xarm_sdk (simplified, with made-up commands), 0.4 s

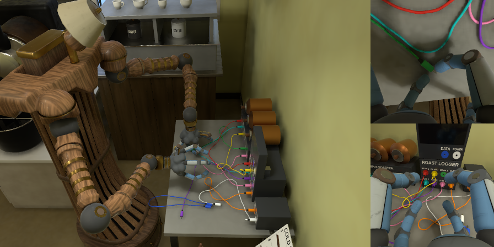R 668 -21 198, 89 43 -17, 20 -69 -69, 77, tips 0 -48 179, 48 0 179, 0 48 178, -48 0 179. L 516 215 13, 0 0 -100, 77 -64 0, 23, tips 0 21 163, 146 0 157, 0 -21 163, -146 0 157. Base. Camera 950 -1030 1328, -27 72 -64, 95 31 -5
right.set_servo_cartesian([667.7, -21.4, 198.1, -104.0, -44.3, -54.5])
right.set_gripper_position(333)
right.move_thumb(0.0, -47.9, 178.9)
right.move_index(47.8, 0.2, 178.7)
right.move_middle(0.2, 48.4, 178.5)
right.move_ring(-48.1, -0.2, 178.6)
left.set_servo_cartesian([516.2, 215.2, 13.0, 180.0, -0.1, 50.1])
left.set_gripper_position(99)
left.move_thumb(0.0, 21.0, 163.0)
left.move_index(145.5, 0.0, 157.3)
left.move_middle(0.0, -21.3, 162.8)
left.move_ring(-146.4, 0.0, 157.2)
base.move(0.0, 0.0, 0.0)

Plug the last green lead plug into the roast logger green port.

right.set_servo_cartesian([668.0, -21.4, 197.8, -103.9, -44.3, -54.5])
right.set_gripper_position(332)
right.move_thumb(0.0, -47.8, 178.9)
right.move_index(48.6, -0.3, 178.4)
right.move_middle(0.3, 48.1, 178.4)
right.move_ring(-48.6, -0.2, 178.6)
left.set_servo_cartesian([516.1, 215.7, 4.7, 179.8, -0.2, 50.1])
left.set_gripper_position(100)
left.move_thumb(0.0, 20.9, 163.1)
left.move_index(145.6, 0.0, 157.2)
left.move_middle(0.0, -21.2, 162.9)
